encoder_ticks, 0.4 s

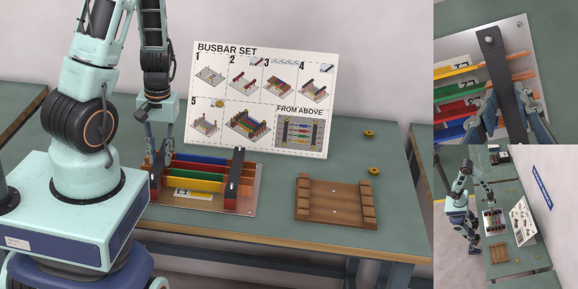R joints 23 23 18 139 -22 19 9, 340 -39 74, 0 -1 -100, -10 100 -1, 27. Torso joints 431. Base. Camera -726 -442 860, 81 19 -55, 25 -97 3
2312,2314,2250,3633,1793,2269,2147,27,431,0,0,2048

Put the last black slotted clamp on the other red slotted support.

2311,2315,2249,3633,1792,2269,2148,40,431,0,0,2048
